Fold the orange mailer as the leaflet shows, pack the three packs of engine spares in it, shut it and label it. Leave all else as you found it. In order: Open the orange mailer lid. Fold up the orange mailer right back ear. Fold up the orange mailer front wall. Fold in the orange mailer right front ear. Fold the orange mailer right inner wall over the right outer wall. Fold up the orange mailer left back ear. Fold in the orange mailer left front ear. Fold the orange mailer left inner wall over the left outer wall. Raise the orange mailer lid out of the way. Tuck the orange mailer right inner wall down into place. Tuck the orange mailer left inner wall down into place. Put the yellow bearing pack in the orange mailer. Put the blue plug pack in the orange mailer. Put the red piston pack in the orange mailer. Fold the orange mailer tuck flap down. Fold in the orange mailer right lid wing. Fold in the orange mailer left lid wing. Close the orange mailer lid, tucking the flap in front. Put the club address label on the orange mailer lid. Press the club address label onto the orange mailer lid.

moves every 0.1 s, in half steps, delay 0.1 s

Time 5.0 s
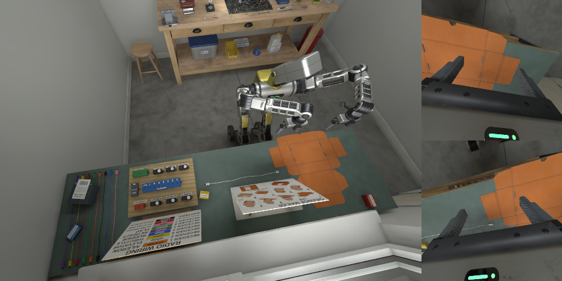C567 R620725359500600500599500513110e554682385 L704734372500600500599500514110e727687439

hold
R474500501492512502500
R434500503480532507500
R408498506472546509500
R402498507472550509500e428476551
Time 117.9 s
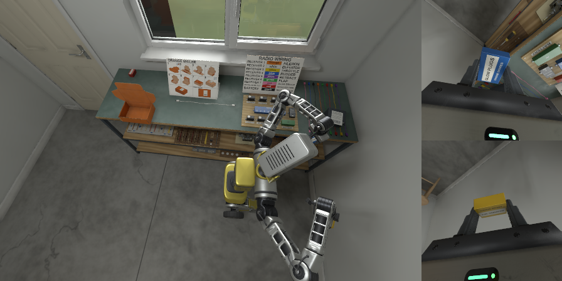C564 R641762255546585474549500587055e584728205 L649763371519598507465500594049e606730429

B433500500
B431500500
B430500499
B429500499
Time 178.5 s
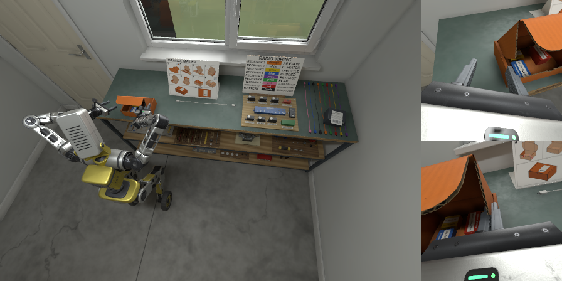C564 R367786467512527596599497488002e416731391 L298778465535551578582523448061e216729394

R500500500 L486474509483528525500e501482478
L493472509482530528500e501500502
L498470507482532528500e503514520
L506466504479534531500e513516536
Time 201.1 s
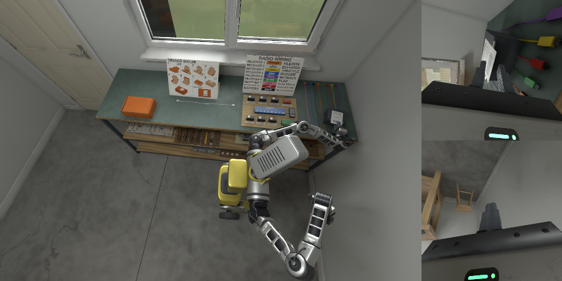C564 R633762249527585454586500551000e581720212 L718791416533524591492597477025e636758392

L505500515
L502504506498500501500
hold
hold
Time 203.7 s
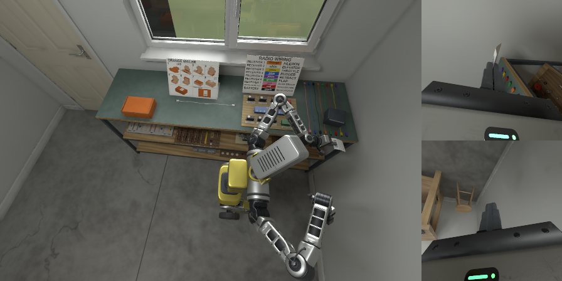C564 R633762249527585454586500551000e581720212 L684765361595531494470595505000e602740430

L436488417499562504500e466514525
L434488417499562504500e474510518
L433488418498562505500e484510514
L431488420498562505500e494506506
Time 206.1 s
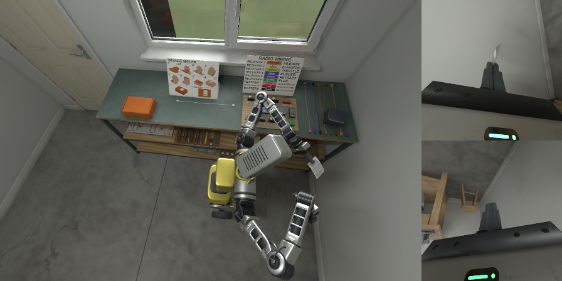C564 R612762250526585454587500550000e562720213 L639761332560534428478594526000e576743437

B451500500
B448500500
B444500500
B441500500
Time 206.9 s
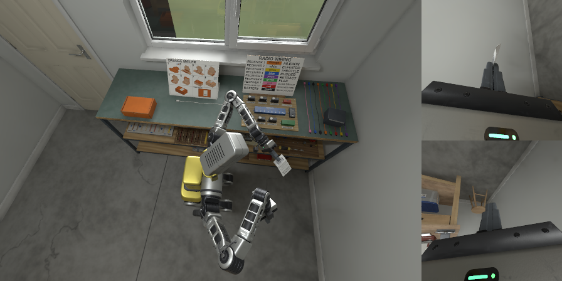C564 R562762254526585454587500550000e514720217 L589761336560534428478594526000e528743441

B429500500
B428500500
B427500499
B426500499
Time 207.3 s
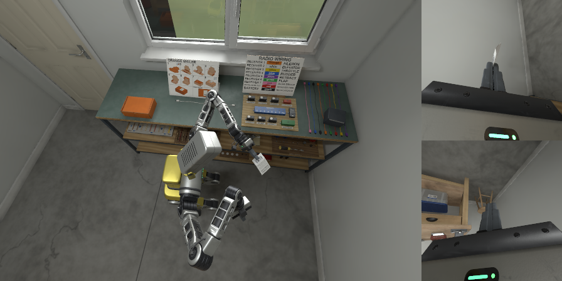C564 R531762257527585454587500550000e483720220 L558761339560534428478594526000e497743443

B426500500
B426500500
B427500500
B428500500
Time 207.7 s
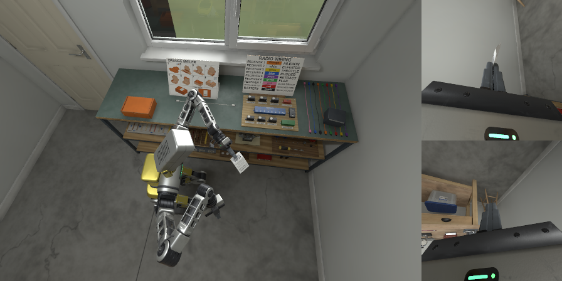C564 R498762259526585454587500550000e450720223 L525761342560534428478594526000e464743446

B429500500
B430500500
B432500500
B435500500
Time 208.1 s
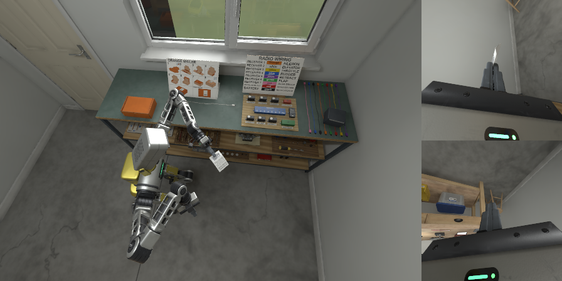C564 R467762262526585454587500550000e419720225 L494761345560534428478594526000e433743449

B438500500
B440500500
B443500500
B446500500
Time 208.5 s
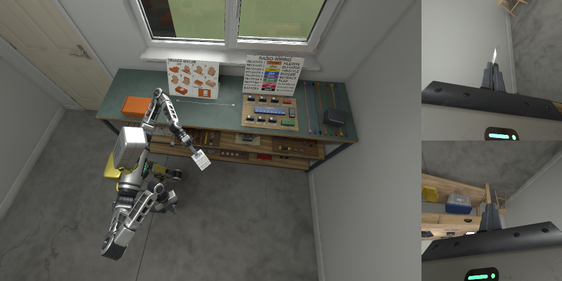C564 R440762264526585454587500550000e391720228 L467761347560534428478594526000e405743451

B450500500
B454500499
B459500499
B463500500
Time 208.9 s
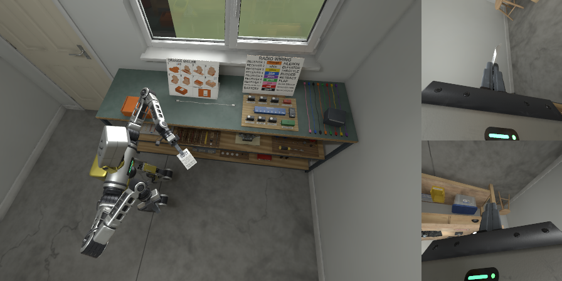C564 R418762266526585454587500550000e369720230 L445761349560534428478594526000e383743453

B467500500
B472500500
B477500500
B482500500
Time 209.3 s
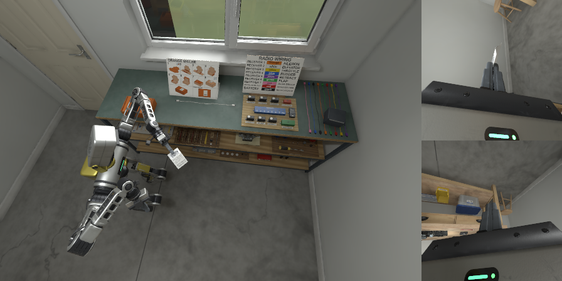C564 R404762267526585454587500550000e354720231 L432760350560534428478594526000e369743454

B487500500
B492500500
hold
hold
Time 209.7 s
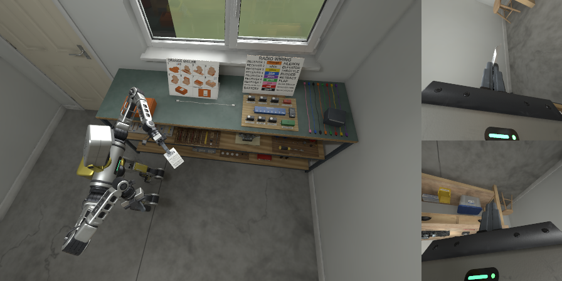C564 R399762268526585454587500550000e348720231 L427761350560534428478594526000e362743455

hold
B500500502
B499500506
B499500513
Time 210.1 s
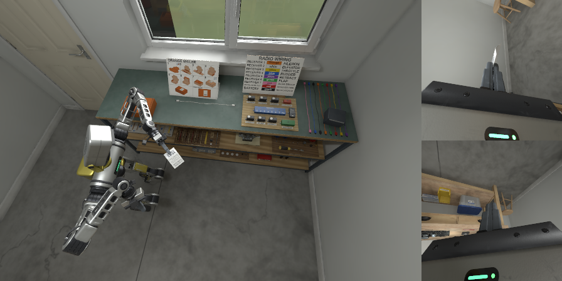C564 R400762268527585454586500550000e348720232 L427761351560534428478594526000e362743455

B500500521
B500500528
L501500502 B500500534
R501500502 B500500541
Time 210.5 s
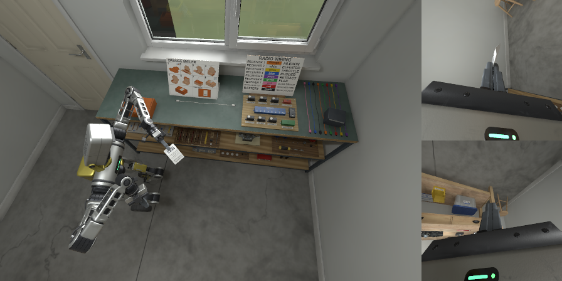C564 R404762274530585456583500556000e354720234 L426761358565534432476594525000e355743458

B500500547
B500500553
B500500558
B500500563
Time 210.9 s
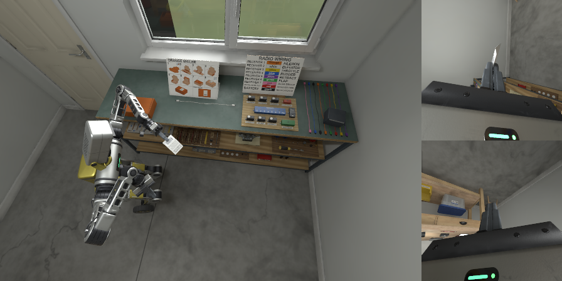C564 R413762288536585461573500568000e368720240 L421761375575534443473594521000e338743462

B500500567
L498500501 B500500571
B500500575
B500500578
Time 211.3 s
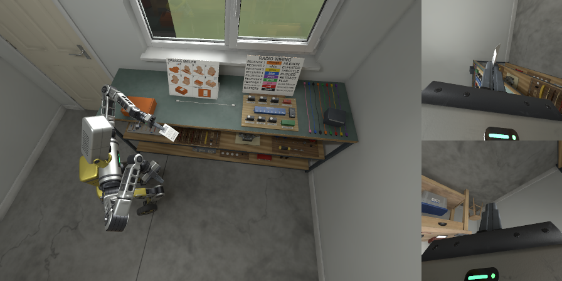C564 R421762310543585469558500582000e387720253 L411761396585534460469594514000e312743464

B500500580
R501500502 B500500582
L501500502 B500500583
B500500583
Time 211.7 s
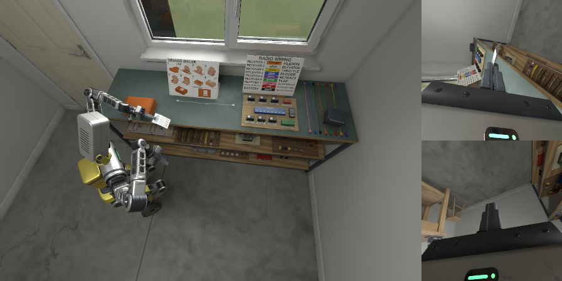C564 R425762337549585481536500593000e406719273 L394761418592534482466594506000e281743459

L500500500 B500500583
B500500582
B500500581
B500500579
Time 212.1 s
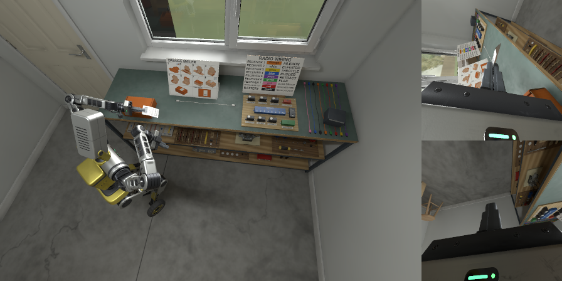C564 R421762365553585494511500599000e419719298 L371761435594534506466594498000e251743447

B500500576
R499500498 B500500573
B500500569
B500500565
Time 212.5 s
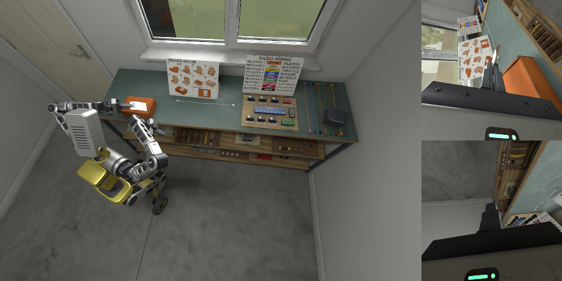C564 R412762388553585506488500599000e425719323 L347761445590534527467594490000e228743429

B500500560
B500500555
B500500550
L502500499 B500500544
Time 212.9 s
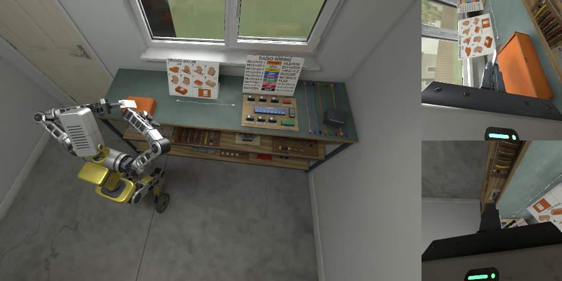C564 R402762405551585516470500596000e426719344 L327761449584534543470594484000e212743411

R502500499 B500500537
B500500531
B500500524
B500500517
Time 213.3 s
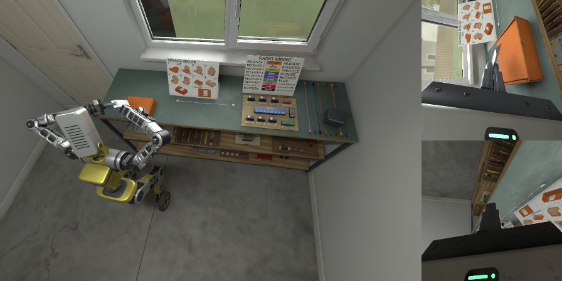C564 R394762414549585521460500592000e425720357 L315761450578534552471594481000e205743398

R501500497 L503500501 B500500510
hold
R500500500
hold
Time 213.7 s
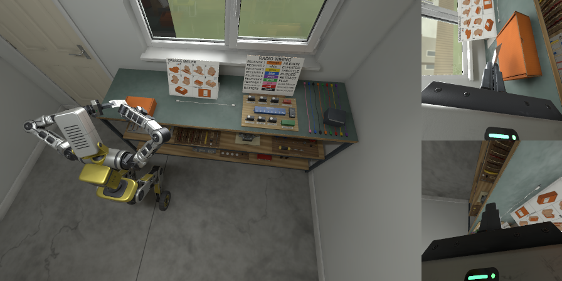C564 R392762415548585522458500591000e424720361 L313761450577534554472594480000e203743394

hold
R493504522502506512500 L515508507500486500500
R486510543504510524500 L531512515502472499500
R487512552504512530500 L538512518504466499500
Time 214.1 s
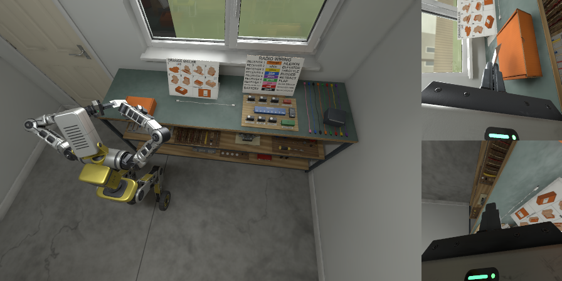C564 R391762418544587522461497592000e424720361 L315762451573535559473594478000e204741396

R480512558505514537500 L543512521503458497500
R475514573507518544500 L553514524505448496500
R473516584507520549500e499520534 L560516525505444496500
R472514589507522550500 L562518525505442496500
